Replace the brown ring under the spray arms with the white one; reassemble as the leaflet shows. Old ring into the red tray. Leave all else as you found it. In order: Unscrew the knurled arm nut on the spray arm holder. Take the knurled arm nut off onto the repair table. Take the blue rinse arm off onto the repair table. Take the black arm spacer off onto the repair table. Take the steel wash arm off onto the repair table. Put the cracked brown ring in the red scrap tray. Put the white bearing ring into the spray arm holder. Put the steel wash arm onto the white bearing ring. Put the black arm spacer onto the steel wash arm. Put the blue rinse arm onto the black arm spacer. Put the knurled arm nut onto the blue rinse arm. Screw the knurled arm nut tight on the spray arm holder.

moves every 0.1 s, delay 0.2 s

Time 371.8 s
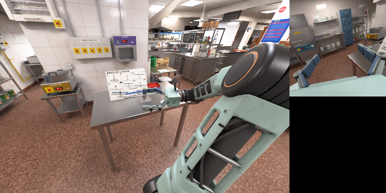C531 R495566358400508497497494600138e548514287

hold
B501499500
B505495500
B511489500
B516484501
B520479501
B524475501
B528471501
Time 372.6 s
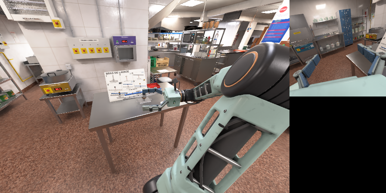C531 R495566358400508498497494600138e548514287

B531468501
B534466501
B535465502
B536464502
B535464501
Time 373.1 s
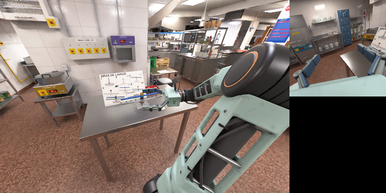C531 R495567358400508497497494600138e548514287

B534466501
B532467501
B530469501
B528471501
B524476501
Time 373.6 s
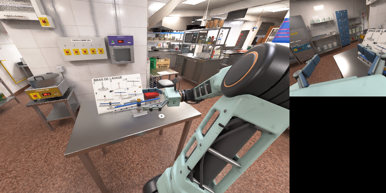C531 R495567358400508497497494600138e548514287

B519481501
B514485501
B510490501
B505495500
hold
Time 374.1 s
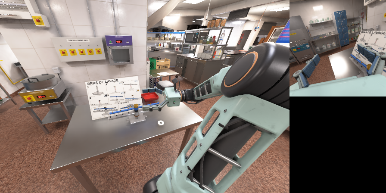C531 R495567358400508497497494600138e548514287

hold
hold
hold
R498504506504498494460
R495508511509496487460
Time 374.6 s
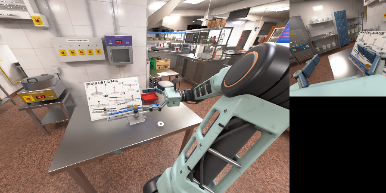C531 R495566358400508497497494600138e548514287

R494509514510495484460
R495509513509496484460
R495509514509496484460
R495509513508496484460
R495510514507497483473
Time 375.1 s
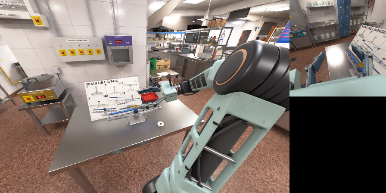C531 R493570363405529493487482598098e544513289

R495510514507497482500
R495509513506497482500
R496509513505498482500
R496509514505498482500
R496509514505498481500
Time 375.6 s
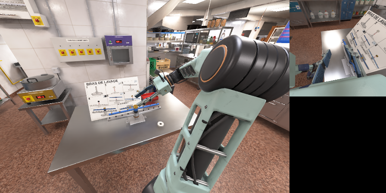C531 R490575370420559493473475593056e537511291

R495509513504499481500
R495508513503499481500
R496508513503499482500
R497509513502500481500
R496509513502501481500
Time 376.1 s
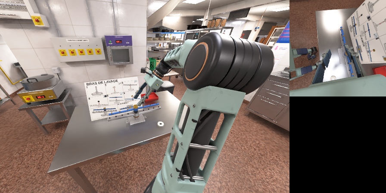C531 R488580378445584496462479590056e531511294

R496508514502501481500
R496508513501501481500
R496508512501502481500e492507521
R497508512501502482500e491508522
R497507511500502484500
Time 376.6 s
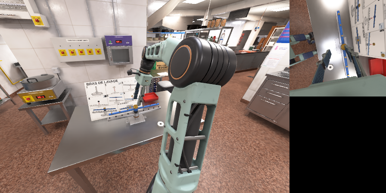C531 R486584385478597499457491590056e525512302

R498504507500502490500
hold
hold
R500500499
R499502500500500500494
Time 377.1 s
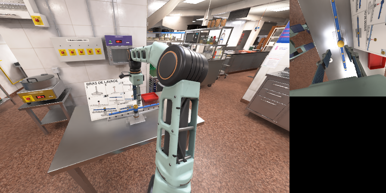C531 R484587390500600500459501591056e521516310

R497510503
R494519507
R493524508
R494525506
R496521504
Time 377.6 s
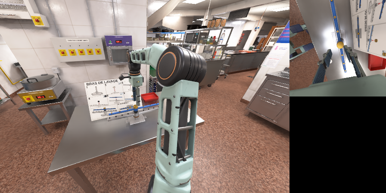C531 R483590390500600500459500591050e521517312

R498515502
R500508500
hold
hold
hold
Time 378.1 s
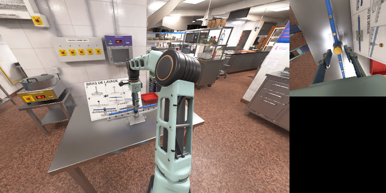C531 R481601393500600500459501591050e521519316

R500500500500499500460
R500500500500500500460
R500500500500500500460
R500500500500500500463
hold
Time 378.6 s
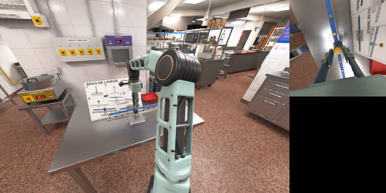C531 R481601393500600500459500591036e521519316

hold
R500500500500496500500
R500500500500478501500
R500500500500458501500e511504504
R500499500500449500500
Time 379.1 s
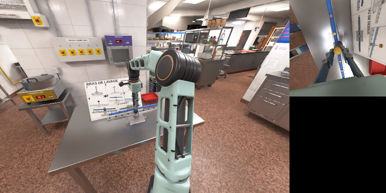C531 R481601393500600500454500589031e521519316

R500499500499448500500
R500499500499448501500e513506507
R500499499499448501500
R501499499499448500500e514508508
R501499499499448501500
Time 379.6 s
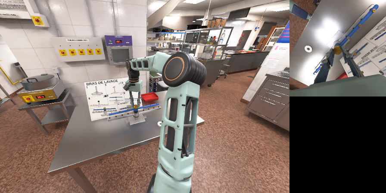C531 R481601393500600500401500514030e527521318

R501499499499449501500
R501498500499449501500e513510509
R501498500499449501500
R501498500499449501500e514512510
R501498500499449501500
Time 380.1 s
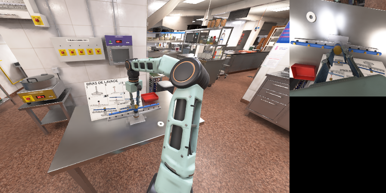C531 R481601393500600500434500425030e534525322

R501498500499449501500e514514511
R501498500499449501500
R501498500499449501500
R501498500499448500500e510516512
R501498501499448500500
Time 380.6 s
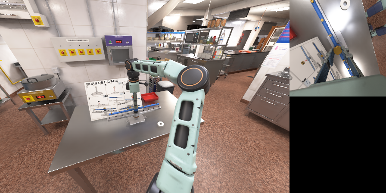C531 R481601393500600500525501403030e541532327

R501497501499449500500
R501497501499448500500e507516511
R501497501500449500500
R501497501500448500500
R501497501500448501500e505517511
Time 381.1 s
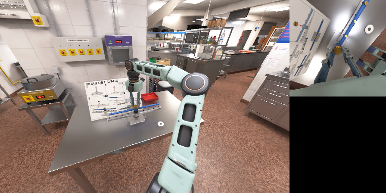C531 R481601392500600500594500467030e546540333

R500497501499452501500
R500497501500471500500
R500497501500489500500
hold
hold
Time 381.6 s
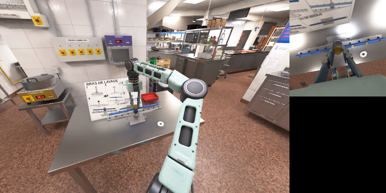C531 R481601392500600500591500541030e548548338

R500497501501504500512
R500497501501511500500
R500497501501528500500e498492496
R500500500500545500500
R500501500500553500500
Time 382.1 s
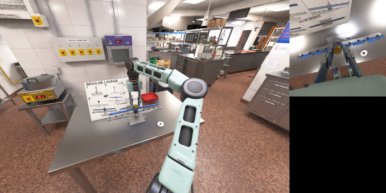C531 R481600393500600500595500530042e548547337

R500500499500553500500e494485490
R499500499500553499500
R500501500501553499500
R500500500501553499500e492485489
R501500500500553500500
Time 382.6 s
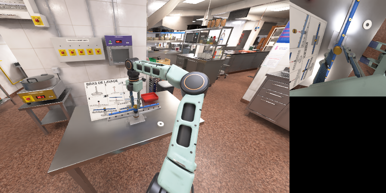C531 R481600393500600500578500437042e545539333

R500500500500552500500
R499500500501553500500e489486490
R500500500501553499500
R501500500500553499500
R499499500500552500500e489488491
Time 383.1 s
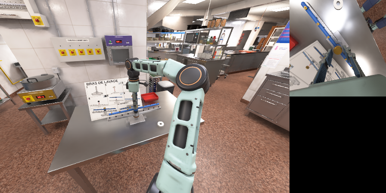C531 R481600393500600500488500401042e540531327

R500500500501552500500
R500501500501553499500
R500500499500553499500e488492492
R500500500500552500500
R501500500500552500500
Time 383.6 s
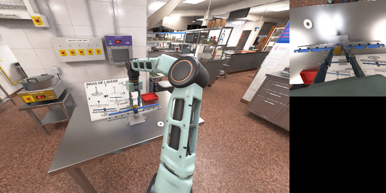C531 R481601393500600500410500457042e532524321

R500500500501553499500e488493493
R500500500501553499500
R500500500500553500500
R499500500500552500500
R500500500500553499500e490496496
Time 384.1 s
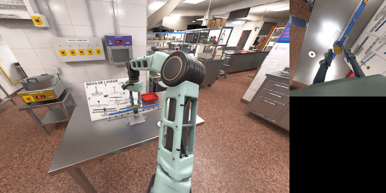C531 R481601393500600500415500552042e525520317

R500500500500553499500
R501500500501553499500
R500500500501553499500e492497495
R500500500500553499500
R500501501500550500500
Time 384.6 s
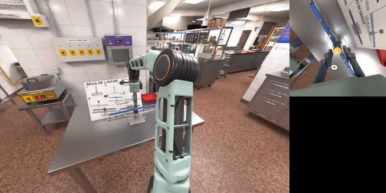C531 R481601393500600500498500600042e519518315

R499500500501531500500
hold
hold
hold
R500500500500496500460
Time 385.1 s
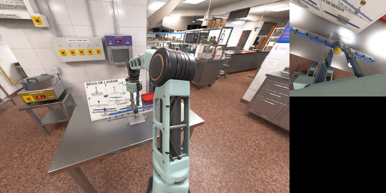C531 R481601393500600500553500584042e516517313

R500500500500489500460
R500500500499472500460
R500500499499456500465e509503504
R501500500500449501500
R501500500500448501500
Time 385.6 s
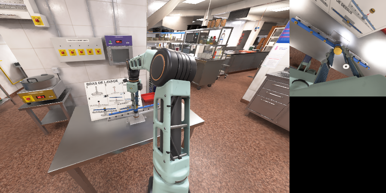C531 R481601393500600500526500597031e517517314

R501500500499448501500e511504505
R501499500499448501500
R501499500499447501500
R501499500500446500500e512505506
R501499500500447500500
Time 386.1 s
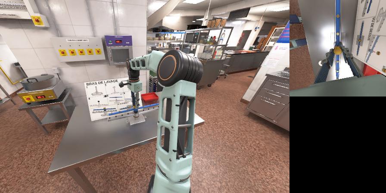C531 R481601393500600500433500575030e522519316

R501499500499447501500
R501499500499448501500e514508507
R501499500500447501500
R501498500500447501500
R501498500499447501500e515510509
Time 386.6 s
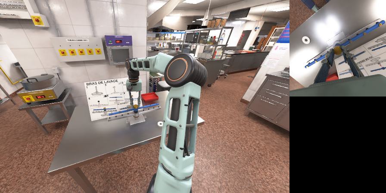C531 R481601393500600500401500484030e529522319

R501498500499448501500
R501498500499448501500
R501498500499448501500e514513511
R500498500499447501500
R500498500499448501500e513515512
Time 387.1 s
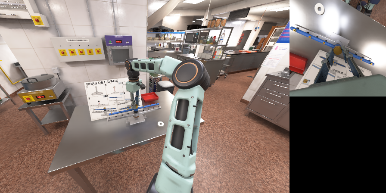C531 R481601393500600501460501408030e536527323

R500498500499447500500
R500498500499447500500
R500497500499447500500e510517513
R500497500499447500500
R500497500498448500500
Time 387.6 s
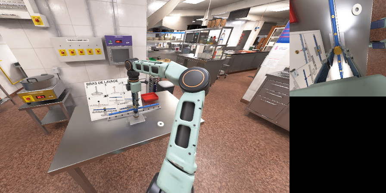C531 R481600393500600501555501417030e543534329

R500497500499448500500e505516512
R500497500499448501500
R500497500499447501500
R500497500500451501500e504515509
R500497500500469501500
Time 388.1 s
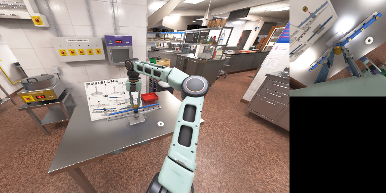C531 R481600393500600500600500501030e547543335

R500497500500489501500
hold
hold
R500497500500504500511
R500497500500511500500
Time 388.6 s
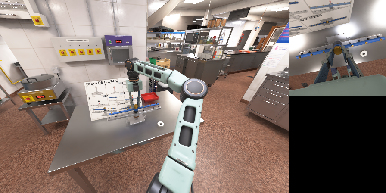C531 R481600393500600500593500538030e548548338

R500499499500528500500
R500501499500544500500e497488492
R499501500501552500500
R500501500501553500500
R500500500500552500500e494485491
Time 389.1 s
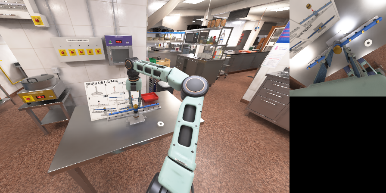C531 R481599393500600500599500489042e547544336

R500499500500552500500
R500500500500553499500
R500500499500553499500e490486490
R500500500501552500500
R501500501501553500500
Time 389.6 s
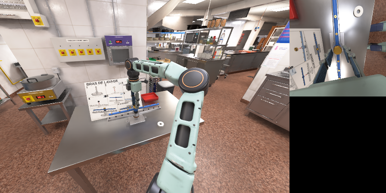C531 R481600393500600500545500411042e543535330

R500500500500553499500e488488491
R500500500500552499500
R500500500500552500500
R500499499501552500500e489489491
R500500500501553499500
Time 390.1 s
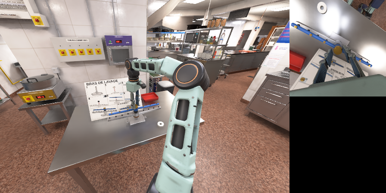C531 R481600393500600500449500414042e536528324

R501501500500552499500
R500500500500553500500
R500500500500553500500e489494493
R500500500501552499500
R500500501501551499500
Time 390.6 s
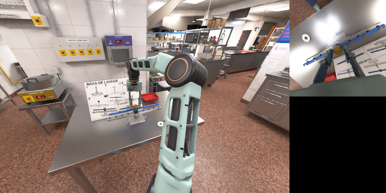C531 R481600393500600500400500497042e529522319

R500499500500552499500e490495495
R501500500500553500500
R501501500501552500500
R500500500501552499500
R500500500500552499500e492498497
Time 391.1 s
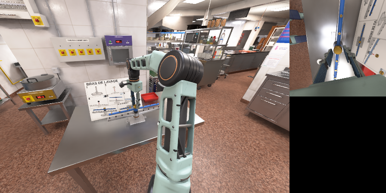C531 R481600393500600500443500582042e523519316

R500501500500552500500
R500500500500552500500
R499500500500550499500
R500500500500530499500
hold
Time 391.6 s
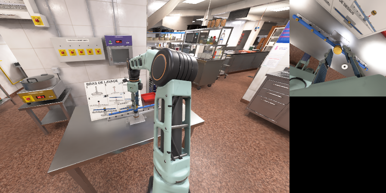C531 R481600393499600500537501593042e517517314

R500500500500501500500
hold
R500500500500499500460
R500500500500496500460
R500500500500490500460
R500500500500473500465e508501502
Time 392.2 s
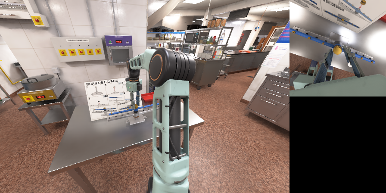C531 R481601393500600500553500585042e516517313

R500500500500456501500
R500500500500448501500
R500499500500448501500
R500499500499447501500e511504505
R500499500500447501500
